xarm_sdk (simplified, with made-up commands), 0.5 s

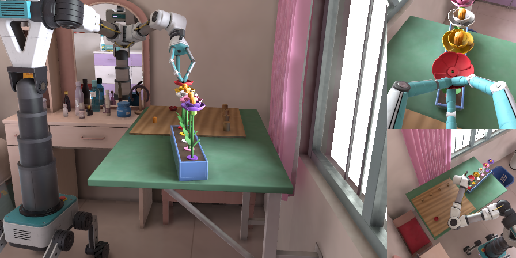R 34 -675 1028, -62 -28 -73, -8 95 -29, 2, tips 0 -5 199, 5 3 200, -10 5 199. Base. Camera -1352 -1036 1253, 94 21 -28, 23 -97 2
arm.set_servo_cartesian([33.5, -675.4, 1028.4, -158.1, -38.1, 170.7])
arm.set_gripper_position(9)
arm.move_thumb(0.0, -4.7, 199.1)
arm.move_index(5.4, 2.7, 199.5)
arm.move_middle(-10.0, 5.2, 199.1)
base.move(0.0, 0.0, 0.0)

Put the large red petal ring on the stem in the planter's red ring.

arm.set_servo_cartesian([33.6, -675.6, 1024.5, -158.1, -38.0, 170.7])
arm.set_gripper_position(0)
arm.move_thumb(0.0, 0.3, 197.1)
arm.move_index(-2.1, -1.4, 196.0)
arm.move_middle(-3.4, 1.6, 196.5)
